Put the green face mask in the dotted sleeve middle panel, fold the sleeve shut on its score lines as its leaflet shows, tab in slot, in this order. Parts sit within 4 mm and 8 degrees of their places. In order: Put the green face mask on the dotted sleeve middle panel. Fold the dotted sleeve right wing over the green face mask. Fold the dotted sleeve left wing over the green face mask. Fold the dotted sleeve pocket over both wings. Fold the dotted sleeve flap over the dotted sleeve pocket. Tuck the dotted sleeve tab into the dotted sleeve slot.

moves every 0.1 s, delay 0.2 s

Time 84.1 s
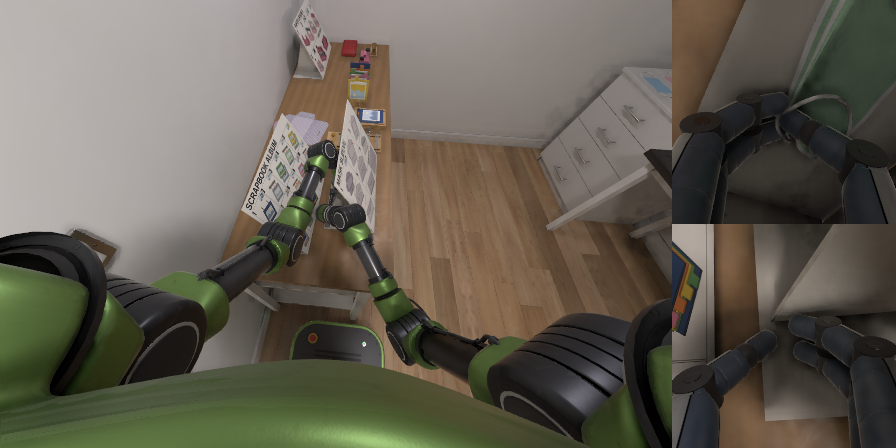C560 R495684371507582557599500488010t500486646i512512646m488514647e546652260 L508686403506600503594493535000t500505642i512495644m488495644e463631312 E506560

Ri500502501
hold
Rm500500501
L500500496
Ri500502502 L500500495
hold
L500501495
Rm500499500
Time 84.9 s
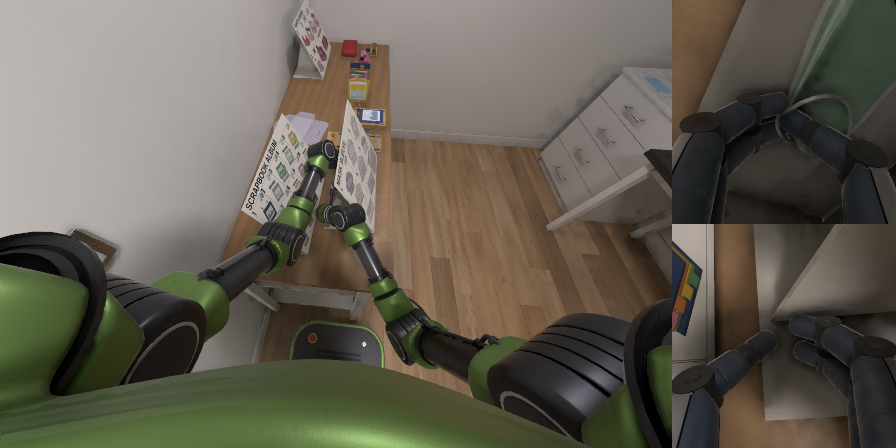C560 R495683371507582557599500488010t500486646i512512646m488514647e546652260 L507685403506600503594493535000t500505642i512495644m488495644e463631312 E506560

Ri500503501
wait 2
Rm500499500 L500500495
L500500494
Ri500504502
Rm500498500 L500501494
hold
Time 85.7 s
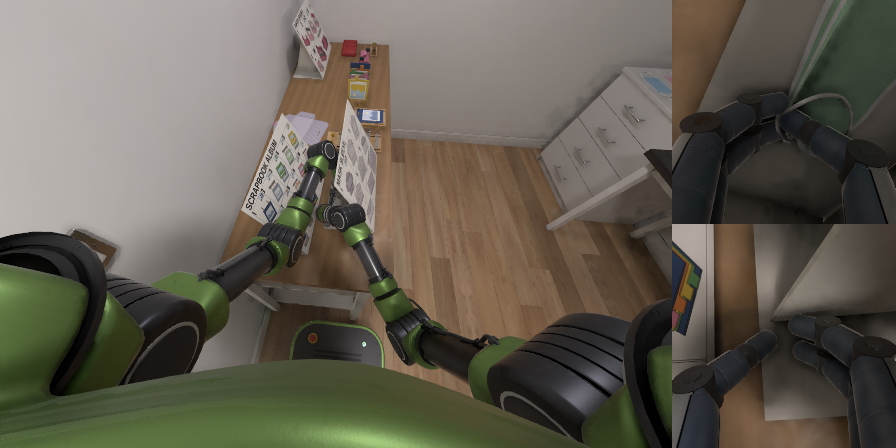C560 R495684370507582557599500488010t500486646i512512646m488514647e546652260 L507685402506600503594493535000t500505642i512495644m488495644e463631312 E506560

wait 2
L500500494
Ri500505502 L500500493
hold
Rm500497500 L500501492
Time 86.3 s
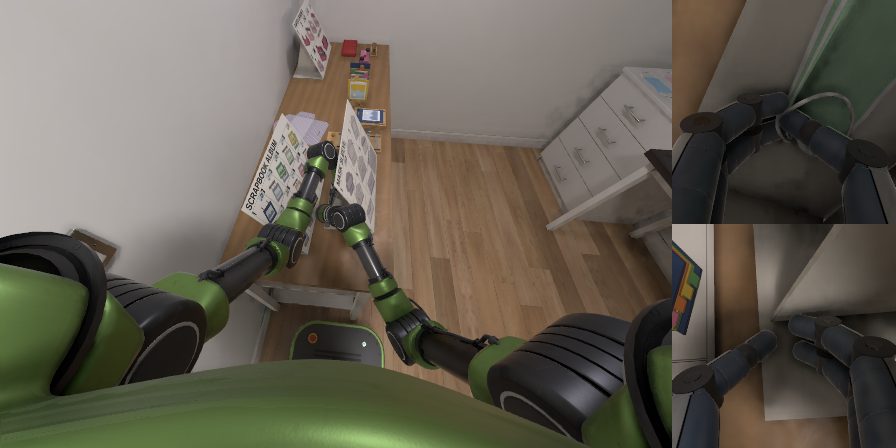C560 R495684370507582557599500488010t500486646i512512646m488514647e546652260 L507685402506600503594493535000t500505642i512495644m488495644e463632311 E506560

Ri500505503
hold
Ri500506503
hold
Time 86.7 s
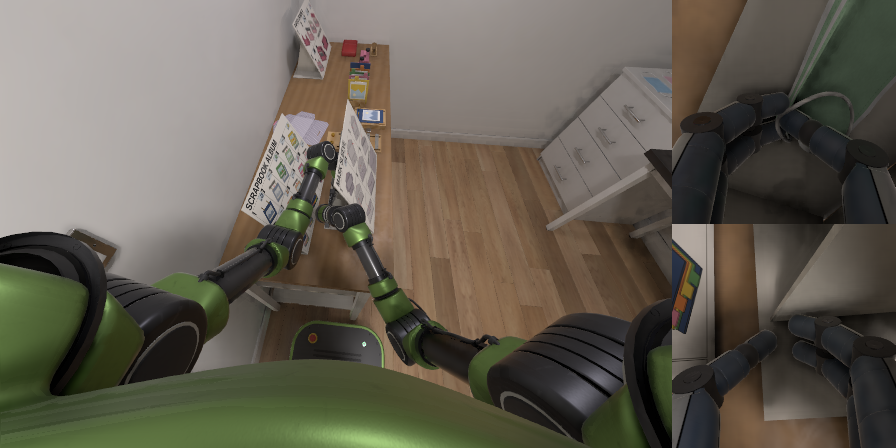C560 R495684370507582557599500488009t500486646i512512646m488513647e546652260 L507685401506600503593493535000t500505642i512495644m488495644e463632310 E506560

Ri500507503
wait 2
Ri500508503m500498499 L500501493
hold
L500501492
Ri500508503
Ri500508503
Rm500501500
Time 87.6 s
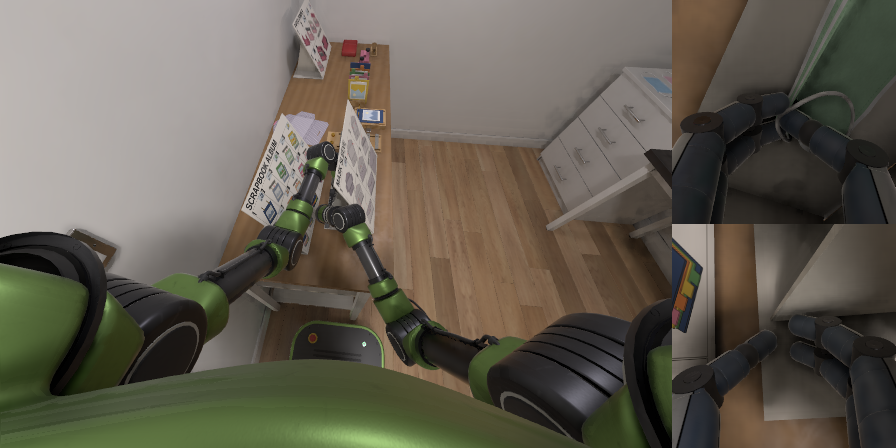C560 R495684370507582557599500488009t500486646i512512646m488511646e546652260 L507685401506600503593493535000t500505642i512495644m488495644e463633310 E506560

hold
Ri500509504m500501501
hold
Rm500501501
L500501493
Rm500502501 L500501492
L499501491
hold
Li500512494
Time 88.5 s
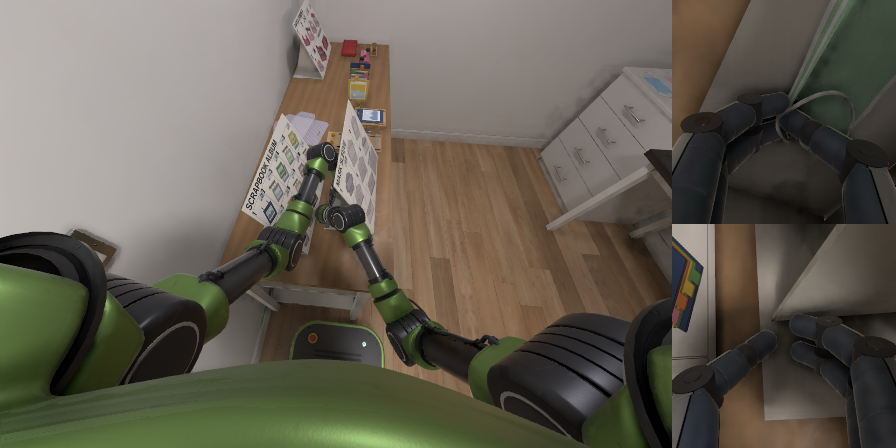C560 R494684370507582557599500488009t500486646i512513646m488512646e546652259 L507685401506600503593493535000t500505642i512495644m488495644e462633310 E506560

hold
Lm500512494
Rm500503501 L500501493
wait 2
L499501492
hold
Rm500504501 L499502491
L499502491
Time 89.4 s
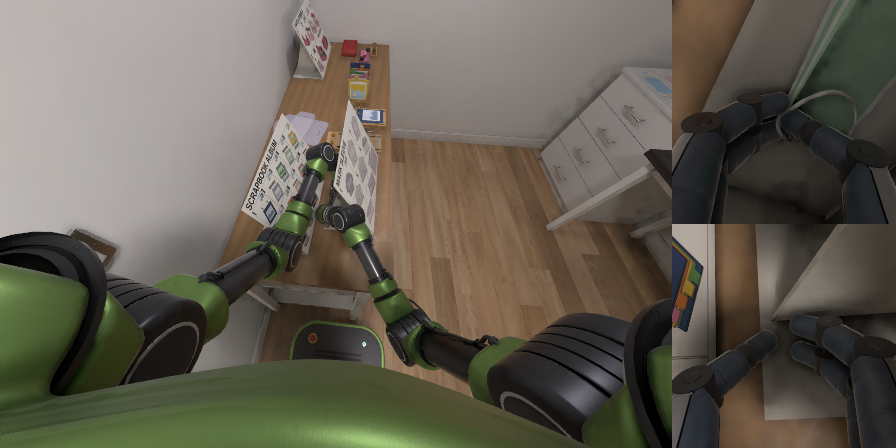C560 R494684370507582557599500488009t500486646i512513646m488512646e546652259 L507685400506600503594493535000t500505643i512495644m488495644e462634309 E506560

hold
hold
hold
hold
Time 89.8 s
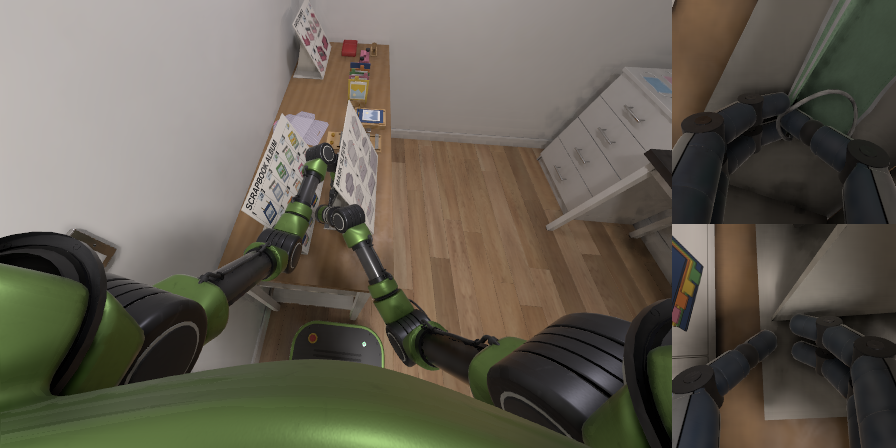C560 R494684370507582557599500488010t500486646i512513646m488513646e546652259 L506685400506600503593493535000t500506643i512496644m488496644e462634309 E506560

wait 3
Rm500503502 L499502492
L499502491
L498502491
L498502490
Lt500482490
hold
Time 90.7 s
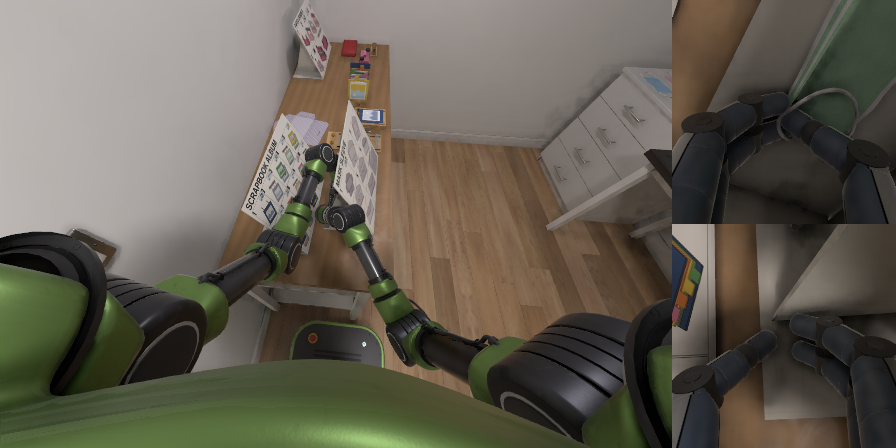C560 R494684370507582557599500488010t500486646i512513646m488513647e546652259 L506685399506600504593493535000t500506643i512496644m488496644e462634308 E506560

Ri500509504 Li500512494
hold
hold
hold
Rm500503501
hold
Lm500512494
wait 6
Ri500508504
hold
hold
hold
Li500512494
hold
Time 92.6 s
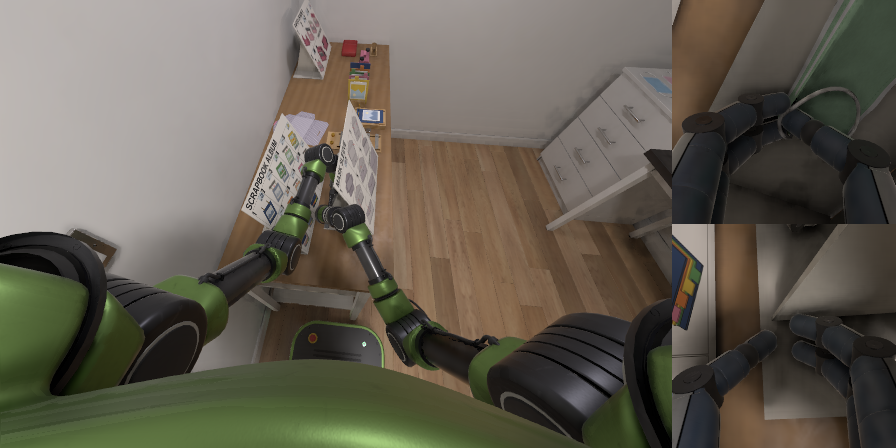C560 R494684370507582557599500488010t500486646i512513646m488513647e546652259 L505685399506600503593493535000t500506643i512496644m488496644e461635308 E506560

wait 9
Ri500509503
hold
hold
hold
L500501498
L500501502
L500501506
L500501509
L499500512
L498500513500500500500
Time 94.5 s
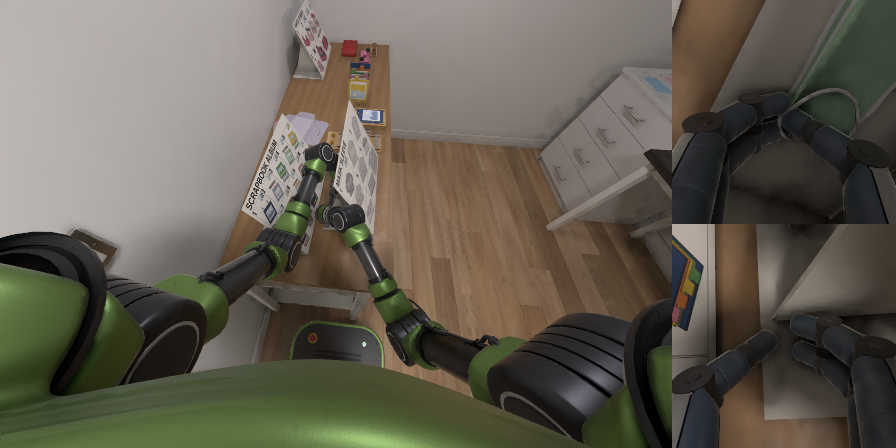C560 R494684370507582557599500488010t500486646i512513646m488513647e546652260 L506685400506600503594493535000t500506643i512496644m488496644e462633310 E506560

L496499512501499500500
Ri500506503 L494499511502499500500
Rm500501500 L491498510503499501500
Ri500504502 L490498510503499501500
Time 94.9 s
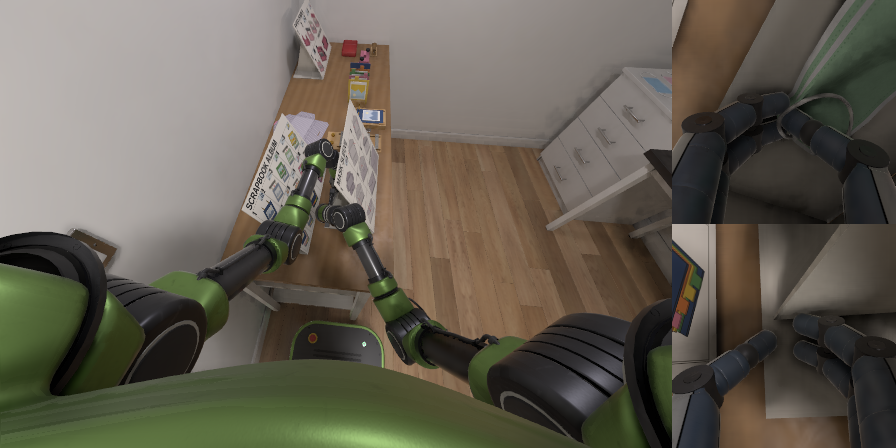C560 R495683371507582557599500488012t500486646i512516648m488514647e546652260 L505686404506600502594493535000t500506643i512495644m488496644e462630314 E506560

Ri500503501 L490497510504498501500
Ri500501500 L490496510504498501500
Rm500500501 L490495510506498500500
Ri500500499 L491494510508497500500
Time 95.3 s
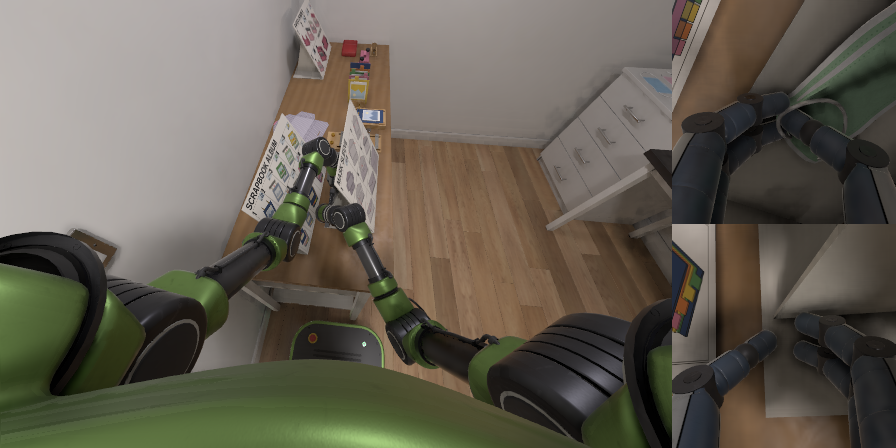C560 R495684371507582557599500489012t500486646i512517649m488514647e546652260 L502685408505600505593493536000t500506643i512495644m488496644e461629315 E506560

Ri500499499m500500501 L491494511509497500500
Ri500499499 L492494511509497501500
Ri500498499 L491494511509496501500
Ri500497499 L492494511510496501500
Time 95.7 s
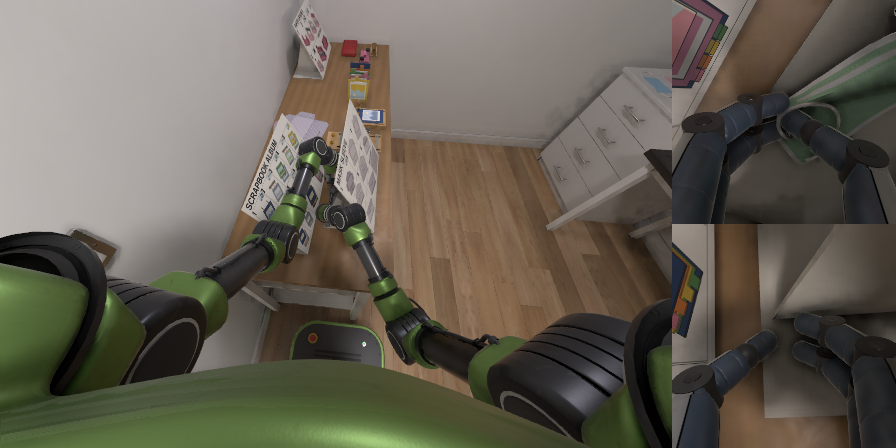C560 R495684371507582557599500489011t500486646i512516648m488513647e546652260 L499684412505599513592490538000t500506643i512495644m488496644e460631313 E506560

L493494511510497500500
L494494512510497500500
L494494512509497499500
L495493513509497499500
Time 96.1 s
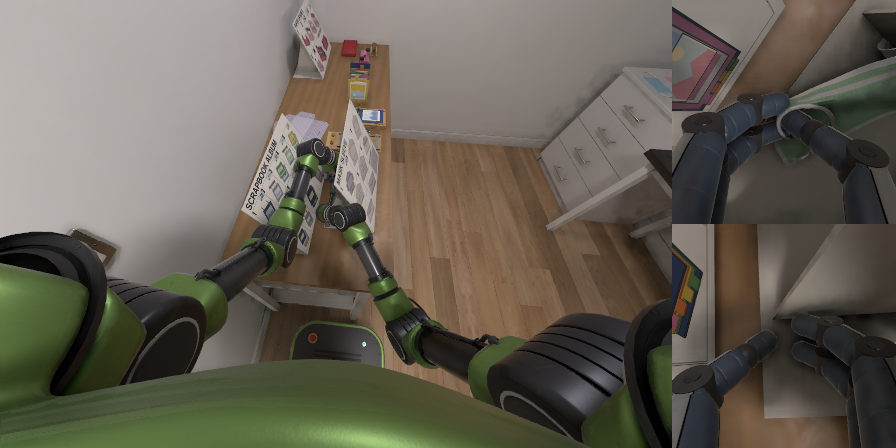C560 R495684371507582557599500489010t500486646i512514647m488513647e546652260 L496682416504597524591487540000t500505643i512495644m488496644e459633311 E506560

L496493513509498498500
L497493513509498498500
L497494513508498498500
L496494513508498499500
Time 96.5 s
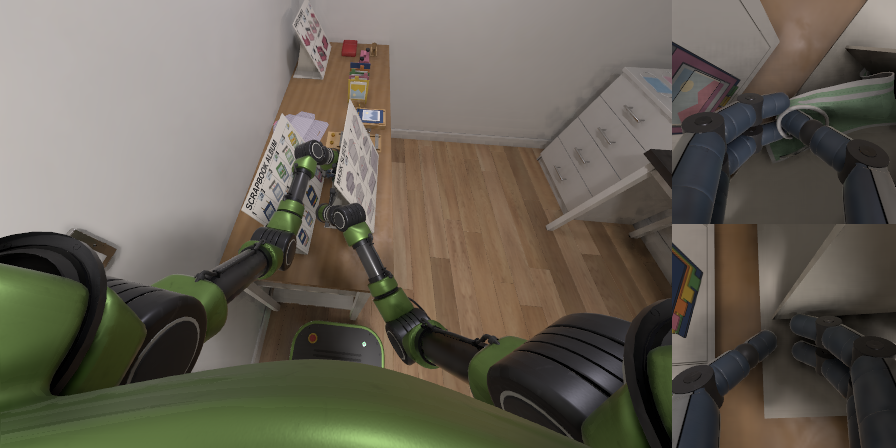C560 R495684371507582557599500489010t500486646i512513647m488513647e546652260 L495680420504594533589482541000t500505643i512495644m488496644e458634310 E506560

L496494513508498499500
L497493513508498499500
L498495509506499499500
hold
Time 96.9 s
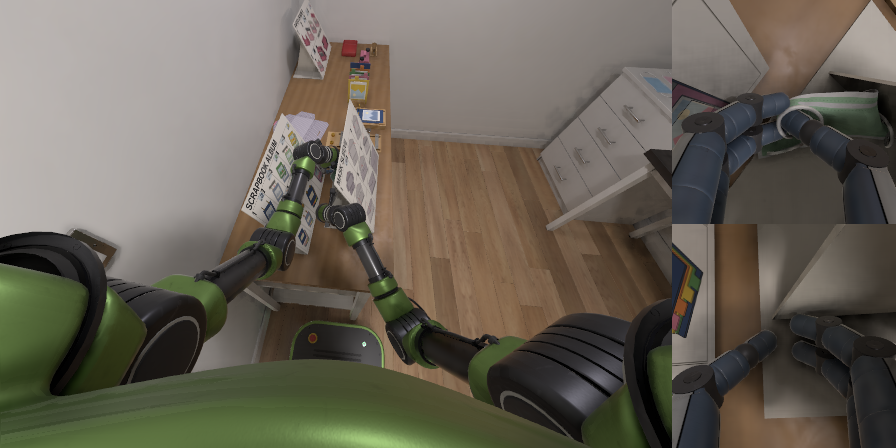C560 R495684371507582557599500489010t500486646i512513647m488513647e546652260 L494678425505591541588477541000t500505643i512495644m488496644e458634310 E506560

hold
Li500513494
hold
hold
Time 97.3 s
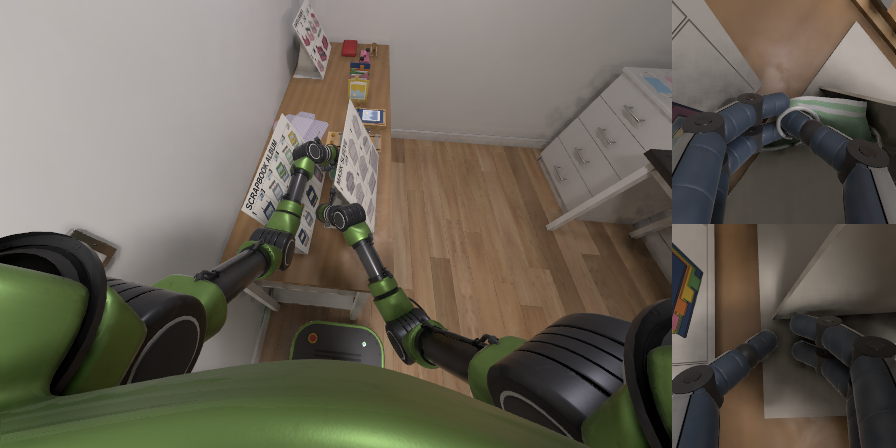C560 R495684371507582557599500489010t500486646i512513647m488513647e546652260 L493677428505589546587474541000t500505643i512495644m488496644e457634310 E506560

R500504499
R500506499m500500501
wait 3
Rm500501501 L499499500
L499498500500499499500
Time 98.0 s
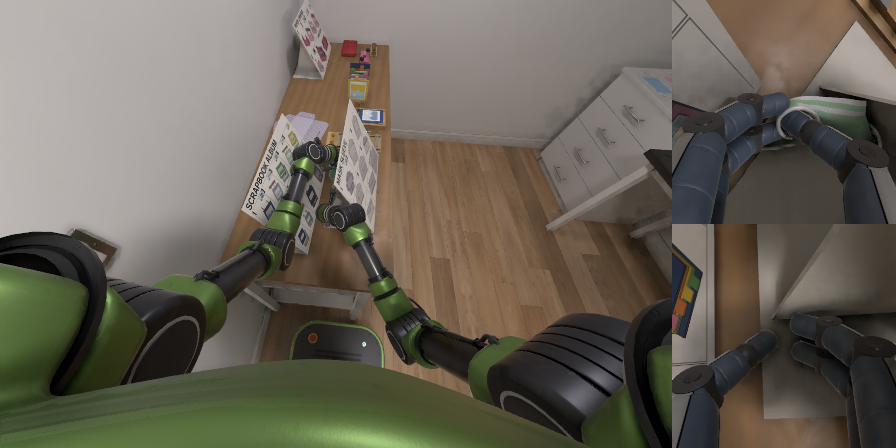C560 R497685371507582557599500488010t500486646i512513647m488513646e547654260 L495679428505589546587474541000t500505643i512495644m488496644e459636310 E506560

L498496501
L498495502500498499500
L498494502
L498494502499498499500
L497494502
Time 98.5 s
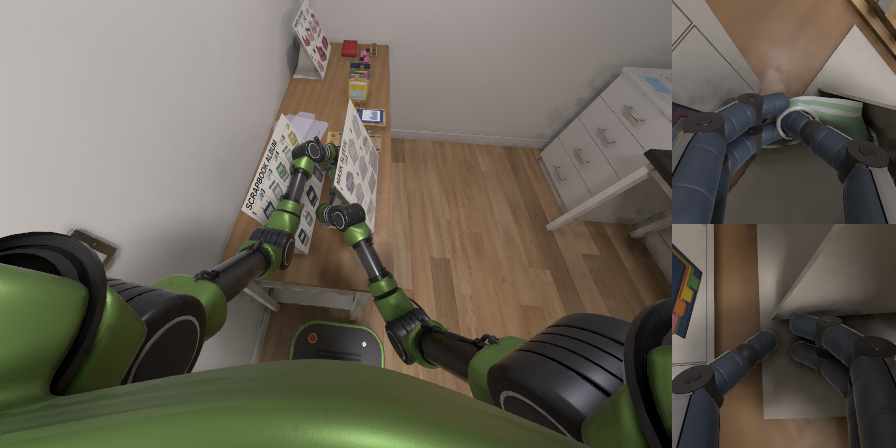C560 R497685371507582557599500488010t500486646i512513647m488513646e547654260 L495678428505589546587473542000t500505643i512495644m488496644e459636310 E506560

L497494502499498499500
L497494502
Rm500502502 L497494502
L497494502500498499500
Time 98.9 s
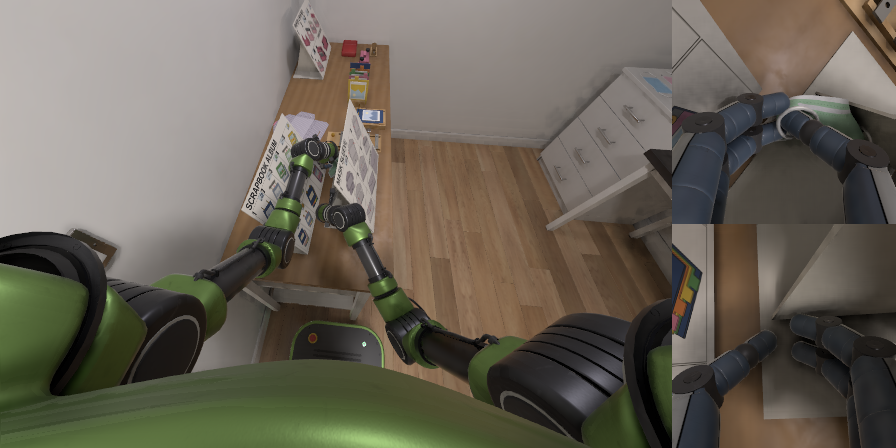C560 R497685371507582557599500488010t500486646i512513647m488513646e547654260 L494676429505589545586473544000t500505643i512495644m488496644e459635311 E506560

L497494501
L497494501499498499500
L497494501
L497494502499498499500
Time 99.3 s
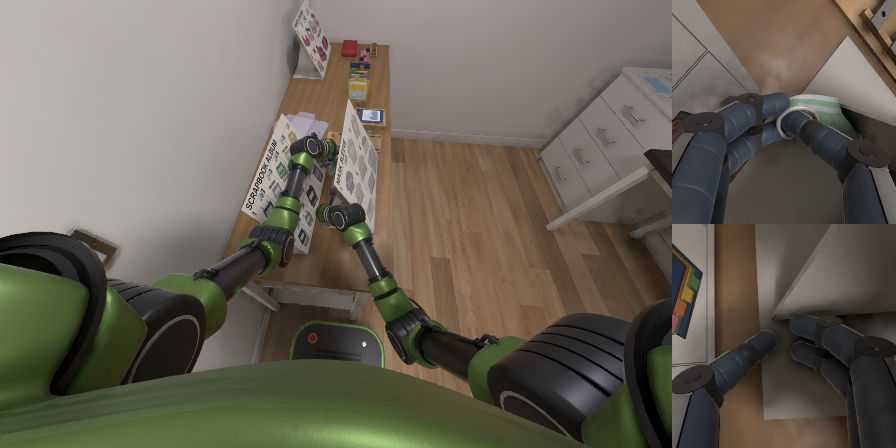C560 R497685371507582557599500488009t500486646i512513647m488512646e547654260 L493674430505589545585472545000t500505643i512495644m488496644e459634312 E506560

L498494502
Rm500503503 L498494502
Rm500504503 L497494501500498500500
L497494501500498500500
